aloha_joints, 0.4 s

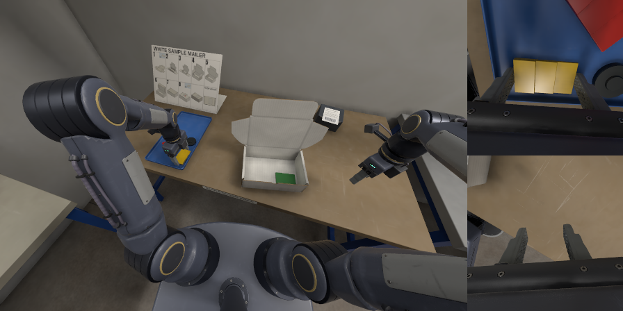R joints -12 -4 -32 107 -22 71 -43, 327 -389 152, 0 0 -100, 50 -87 0, 50. L joints -15 29 -32 104 -7 47 69, 444 294 16, 0 0 -100, 98 -22 0, 83. Torso joints 390. Base. Head 6 54. Camera 44 7 613, 58 6 -81, 10 -99 0
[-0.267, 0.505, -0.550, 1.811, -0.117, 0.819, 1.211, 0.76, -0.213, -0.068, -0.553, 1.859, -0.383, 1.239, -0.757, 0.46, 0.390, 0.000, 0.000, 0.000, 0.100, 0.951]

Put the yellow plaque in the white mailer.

[-0.402, 0.394, -0.580, 1.802, -0.166, 0.958, 1.331, 0.67, -0.213, -0.069, -0.553, 1.859, -0.383, 1.239, -0.758, 0.46, 0.390, 0.000, 0.000, 0.000, 0.100, 0.951]
